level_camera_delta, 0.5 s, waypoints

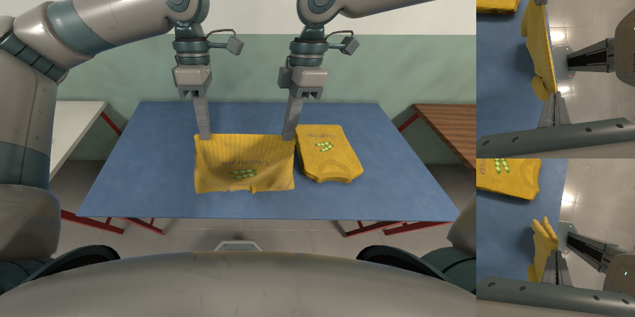R 131 317 290, -1 96 -27, 0 -27 -96, 2. L -87 315 292, 0 96 -28, 0 -28 -96, 4. Base. Head 0 56. Camera 716, 0 83 56, 100 0 0

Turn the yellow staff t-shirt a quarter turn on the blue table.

R499502507499500500498 L499502506500500500497 B480499499 E501500
